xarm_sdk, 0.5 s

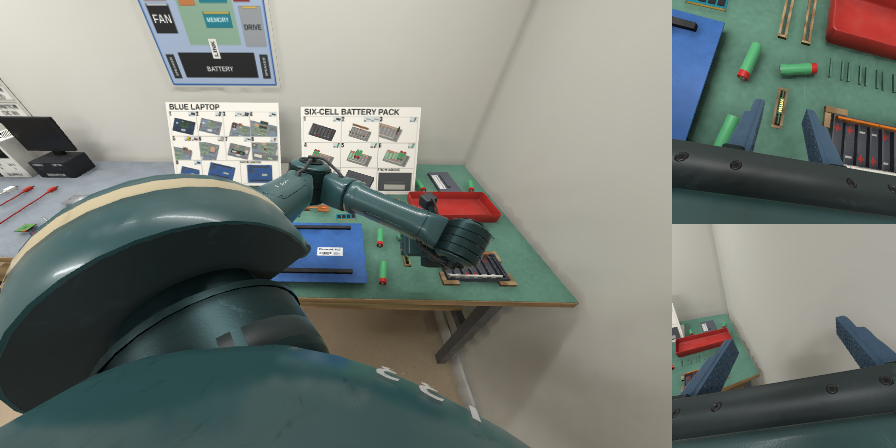R 431 -263 435, 93 35 -11, 37 -89 28, 110. L 456 247 84, 41 53 -75, 79 -62 0, 44. Base. Head 53 42. Camera 79 67 489, 44 59 -67, 80 -60 0
right.set_servo_cartesian([430.9, -263.3, 434.8, 111.6, -72.6, 90.1])
right.set_gripper_position(850)
left.set_servo_cartesian([455.5, 246.6, 84.1, -179.8, -41.8, 51.9])
left.set_gripper_position(338)
base.move(0.0, 0.0, 0.0)
head.move(53.1, 42.3)

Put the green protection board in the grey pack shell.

right.set_servo_cartesian([430.9, -263.4, 434.8, 111.6, -72.6, 90.1])
left.set_servo_cartesian([465.2, 257.6, 60.7, -179.5, -41.8, 51.6])
left.set_gripper_position(168)
head.move(52.9, 42.3)
